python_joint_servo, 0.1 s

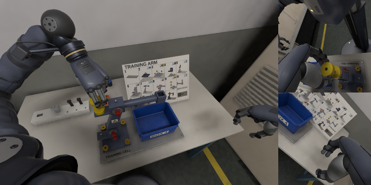R joints 88 85 -89 126 93 -53 -5, 431 -280 242, 0 0 -100, 71 71 0, 41, tips 15 18 124, 23 75 125, 6 75 126, -10 40 66, -21 39 60. L joints 55 68 -28 126 129 -100 -49, 305 244 341, -1 3 -100, 41 91 2, 31, tips 15 -22 124, 24 -69 126, 6 -68 125, -10 -43 56, -22 -42 51. Torso joints 700. Base. Head 19 48. Camera 124 26 649, 63 22 -75, 33 -94 0
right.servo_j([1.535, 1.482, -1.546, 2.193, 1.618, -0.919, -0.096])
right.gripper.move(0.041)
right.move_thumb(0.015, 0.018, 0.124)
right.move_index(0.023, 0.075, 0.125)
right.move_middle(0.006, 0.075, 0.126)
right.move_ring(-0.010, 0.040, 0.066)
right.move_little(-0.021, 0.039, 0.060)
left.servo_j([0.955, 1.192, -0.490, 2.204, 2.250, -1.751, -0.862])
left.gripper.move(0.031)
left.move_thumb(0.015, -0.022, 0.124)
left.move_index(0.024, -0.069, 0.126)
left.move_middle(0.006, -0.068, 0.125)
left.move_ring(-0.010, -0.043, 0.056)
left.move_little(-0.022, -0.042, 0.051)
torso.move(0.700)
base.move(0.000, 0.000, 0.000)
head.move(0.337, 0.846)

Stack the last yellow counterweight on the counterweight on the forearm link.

right.move_thumb(0.016, 0.018, 0.124)
right.move_ring(-0.010, 0.040, 0.067)
left.servo_j([0.950, 1.193, -0.489, 2.204, 2.258, -1.748, -0.862])
left.gripper.move(0.016)
left.move_thumb(0.018, -0.050, 0.115)
left.move_index(0.022, -0.052, 0.121)
left.move_middle(0.006, -0.056, 0.121)
left.move_ring(-0.010, -0.044, 0.056)
left.move_little(-0.021, -0.041, 0.051)
head.move(0.336, 0.845)
